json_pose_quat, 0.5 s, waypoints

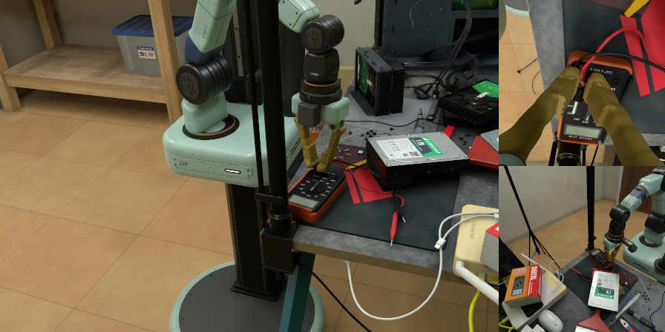R 143 250 48, 7 -3 -100, 26 97 -1, 6. Camera 908 479 541, -77 -36 -53, -38 92 -8
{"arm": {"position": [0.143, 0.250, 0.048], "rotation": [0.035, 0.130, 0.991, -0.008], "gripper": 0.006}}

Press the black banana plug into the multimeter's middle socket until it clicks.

{"arm": {"position": [0.143, 0.250, 0.053], "rotation": [-0.013, 0.130, 0.991, -0.004]}}
